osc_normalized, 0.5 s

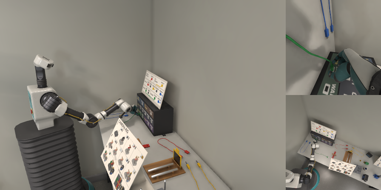R 749 -157 52, 73 -20 -65, 29 96 3, 16, tips 15 26 124, 15 71 125, 7 43 67, -10 41 59, -22 40 54. Base. Camera -175 -1496 824, 56 76 -33, 80 -60 -2

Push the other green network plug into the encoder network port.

[-0.043, 0.017, 0.050, 0.000, 0.000, 0.000, 0.65, -0.002, 0.001, 0.007, 0.001, -0.009, 0.002, -0.001, -0.002, 0.020, 0.000, 0.000, 0.023, -0.003, -0.002, 0.017, 0.000, 0.000, 0.000]
